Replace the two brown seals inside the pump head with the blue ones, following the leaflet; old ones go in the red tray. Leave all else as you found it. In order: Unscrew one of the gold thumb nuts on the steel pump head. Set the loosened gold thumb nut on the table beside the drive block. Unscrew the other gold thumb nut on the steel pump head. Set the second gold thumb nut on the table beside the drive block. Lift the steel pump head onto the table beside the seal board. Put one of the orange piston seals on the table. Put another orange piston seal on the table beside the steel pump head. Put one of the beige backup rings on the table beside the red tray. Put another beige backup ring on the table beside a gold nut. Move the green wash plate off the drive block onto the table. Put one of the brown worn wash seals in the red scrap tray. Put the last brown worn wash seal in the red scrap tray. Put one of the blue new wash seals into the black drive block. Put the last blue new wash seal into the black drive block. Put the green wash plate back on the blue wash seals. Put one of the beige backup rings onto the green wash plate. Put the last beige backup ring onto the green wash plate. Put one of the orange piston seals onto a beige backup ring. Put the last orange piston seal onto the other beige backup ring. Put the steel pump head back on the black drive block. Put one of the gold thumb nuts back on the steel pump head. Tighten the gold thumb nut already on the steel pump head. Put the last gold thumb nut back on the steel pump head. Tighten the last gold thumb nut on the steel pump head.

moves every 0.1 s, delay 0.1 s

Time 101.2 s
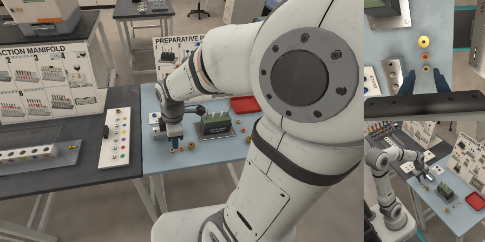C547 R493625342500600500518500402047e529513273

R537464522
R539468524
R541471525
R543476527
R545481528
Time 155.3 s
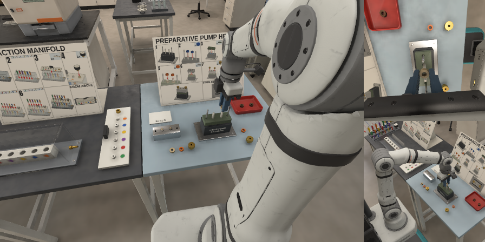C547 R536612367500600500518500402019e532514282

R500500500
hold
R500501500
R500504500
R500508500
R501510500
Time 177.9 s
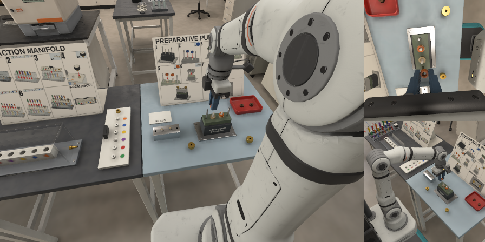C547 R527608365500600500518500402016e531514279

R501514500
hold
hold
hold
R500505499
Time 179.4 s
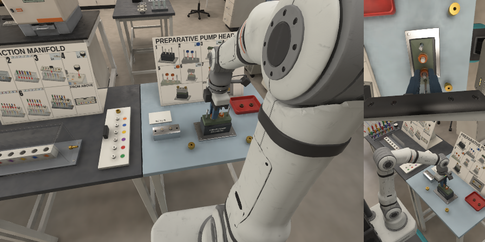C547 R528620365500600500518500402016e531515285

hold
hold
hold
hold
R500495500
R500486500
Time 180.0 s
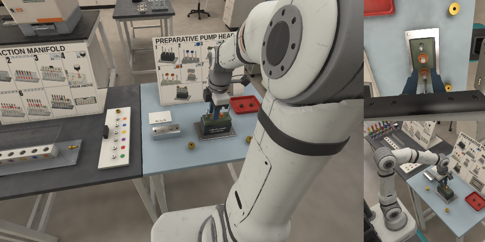C547 R528620365500600500518500402026e531515284

R499473500
R498463499
R491464498500500500529
R479474497
R465489496
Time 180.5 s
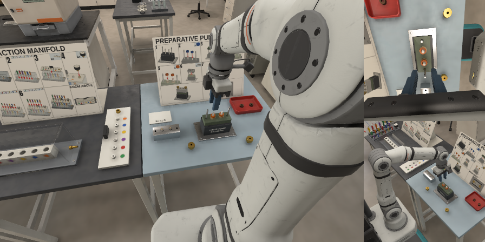C547 R524604365500600500518500402037e530514277

R456503495
R453514493
R453520493
R454524494
R456527494
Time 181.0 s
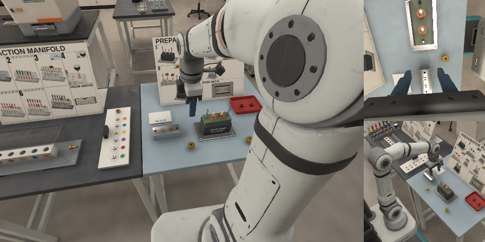C547 R500611361501600500518499402055e527514281

R459530494
R461532494
R468530496
R479525497
R490516498
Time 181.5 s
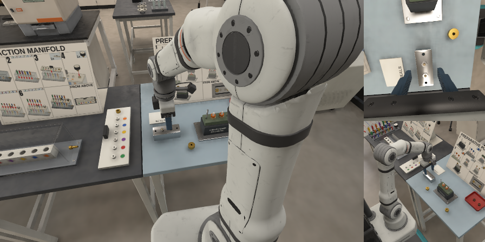C547 R483625358501600499518499402055e520516290

R497507499
hold
hold
hold
R500510500501500500500
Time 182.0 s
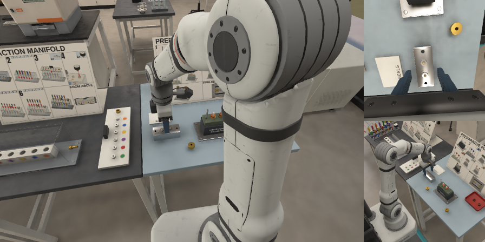C547 R482627358500600499518499402055e519517291

R500520500
R500526500
R500525500
R500519500
R500512500
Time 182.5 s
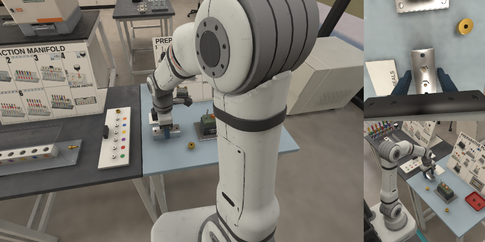C547 R482638358501600500518500402055e516519296

R500505500
hold
hold
R500500500500500501460
R500500500500500501460
R500500500500500500460
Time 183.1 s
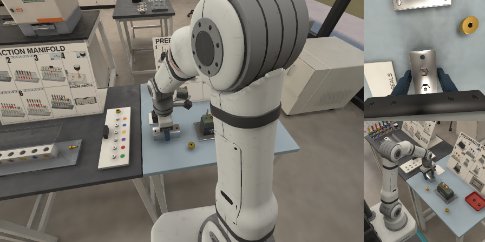C547 R482640358500600500518500402055e515519297

R500499500500500500460
R500500500500500500460
R500500500500500500490
R500500500500500500490
R500500500500500500490
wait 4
R500489500
R501476500
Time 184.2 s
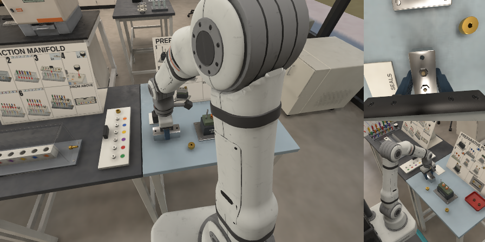C547 R482640358500600500518500402044e516519297

R504459501501500500500
R508446501
R515443503
R523446504
R532453504
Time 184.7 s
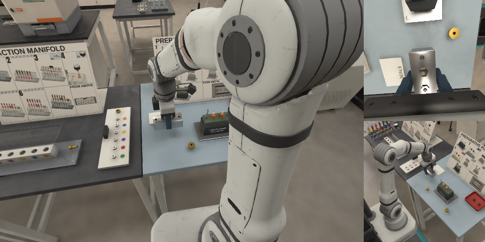C547 R487618359500600500518500402044e524515284

R538458505
R545465506
R549472507
R552480508
R553486508
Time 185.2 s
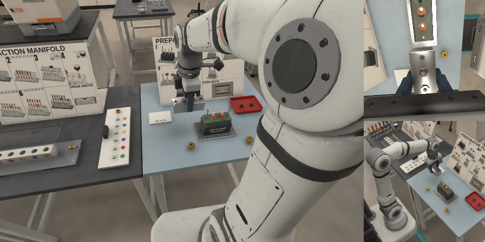C547 R508602362500600500518500402044e530514276

R553494508
R549502506
R536510504
R520513503
R508508501
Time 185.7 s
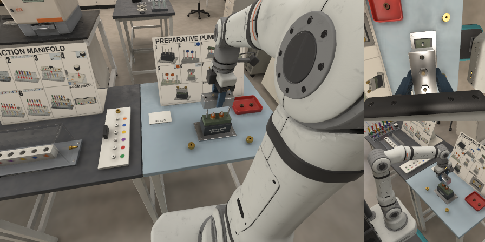C547 R531604366499600500518500402044e531514278

hold
hold
R500496500
hold
R500501500
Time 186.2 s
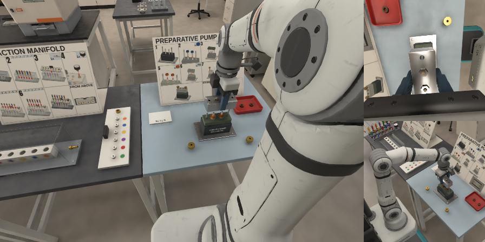C547 R532606366500600500518500402044e531514278

R500505499
R499508499
R500508500
R500512499
R500515500
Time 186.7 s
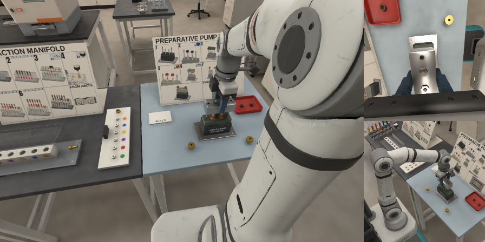C547 R532611366500600500518500402044e531514281

R500516500
R500514500
R500510500
R500505500
R500501500
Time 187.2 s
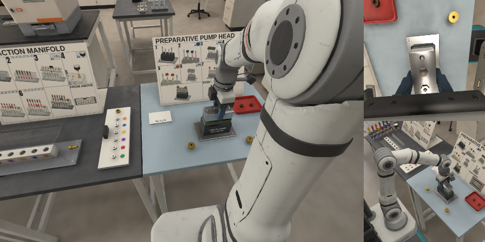C547 R532620366500600500518500402044e532515285

hold
hold
R500500500500500499512
hold
hold
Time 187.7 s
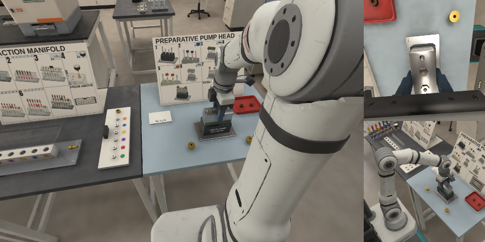C547 R532620366500600500518500402050e531515286

hold
R500498498
R500488499
R500476499
R501464500
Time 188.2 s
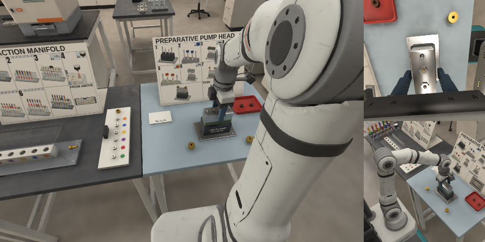C547 R532616366501600500518500402056e531514283

R503458499500500500480
R514468493
R527485487
R539504481
R544518478
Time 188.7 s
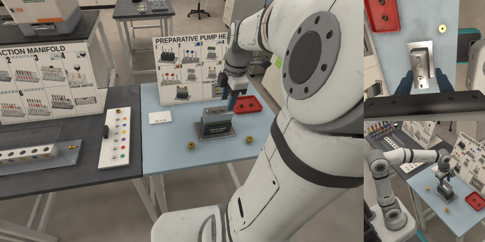C547 R542604361500600500518500402038e532513274

R544528478
R542534480
R536540483
R530543485
R519539490
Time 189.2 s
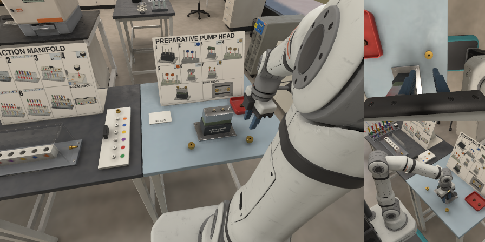C547 R562622352500600500518500402036e535514277

R510529495
R503516498
R501506499500500500500
hold
hold
